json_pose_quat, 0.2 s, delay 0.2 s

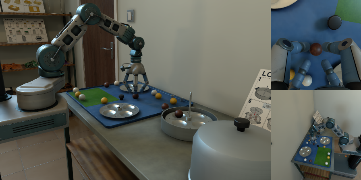R 595 88 879, 0 0 -100, 58 81 0, 44, tips 0 -32 157, 31 0 158, 0 31 157, -31 0 157. Base. Camera -79 -905 1243, 54 79 -29, 83 -56 1
{"arm": {"position": [0.595, 0.088, 0.879], "rotation": [0.002, -0.305, -0.952, 0.000], "gripper": 0.044, "thumb": [0.000, -0.032, 0.157], "index": [0.031, 0.000, 0.158], "middle": [0.000, 0.031, 0.157], "ring": [-0.031, 0.000, 0.157]}, "base": [0.000, 0.000, 0.000]}

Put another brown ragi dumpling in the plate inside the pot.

{"arm": {"position": [0.595, 0.089, 0.851], "rotation": [0.001, -0.305, -0.952, 0.000], "index": [0.031, 0.000, 0.157], "middle": [0.000, 0.032, 0.157]}}
